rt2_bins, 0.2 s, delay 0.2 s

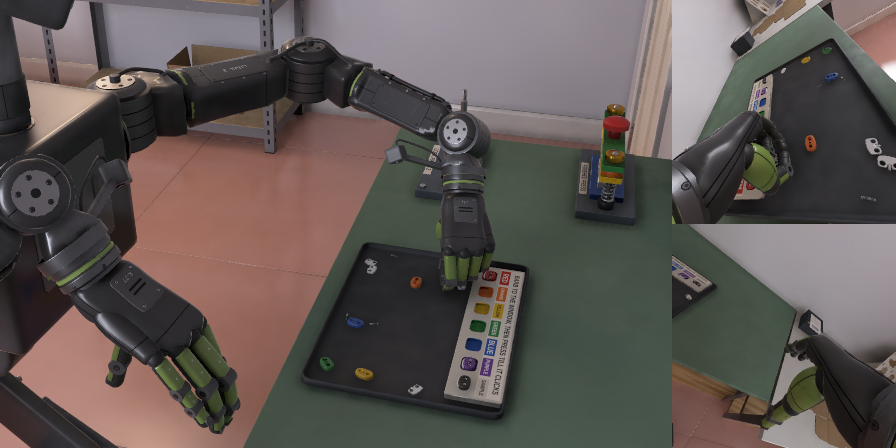R 384 -273 212, 0 0 -100, 100 0 0, 96, tips 15 -12 123, 21 106 124, 4 106 125, -13 107 122, -28 104 102. L 529 270 5, -6 -6 -100, -37 93 -3, 0, tips 18 -39 107, 19 -52 108, 7 -44 69, -10 -41 60, -21 -41 55. Base. Camera 745 -843 789, -28 81 -52, 94 33 0

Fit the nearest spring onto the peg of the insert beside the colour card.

0 128 128 128 128 128 128 0 128 128 128 128 128 128 128 128 128 128 128 128 128 128 128 129 128 127 128 128 128 255 128 128 128 128 128 128 128 128 128 128 128 128 128 128 128 128 128 128
